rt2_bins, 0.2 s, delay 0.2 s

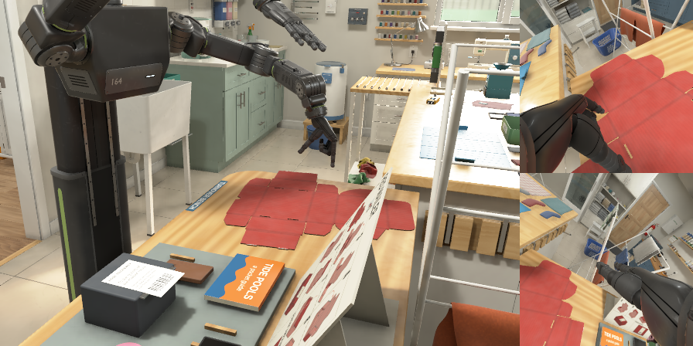R 544 91 415, 0 0 -100, 100 0 0, 41, tips 58 73 73, 29 121 81, 5 132 82, -19 124 79, -41 104 69. L 533 294 108, -21 -35 -91, -88 -34 33, 61, tips 13 11 103, 13 -89 104, 5 -37 62, -9 -34 56, -18 -33 50. Base. Camera 1118 -887 535, -52 78 -34, 83 56 2

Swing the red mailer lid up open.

0 128 128 128 128 128 128 126 128 128 128 128 128 128 128 128 128 128 128 128 128 128 128 135 138 128 142 126 129 62 128 128 128 128 128 128 128 128 128 128 128 128 128 128 128 128 128 128
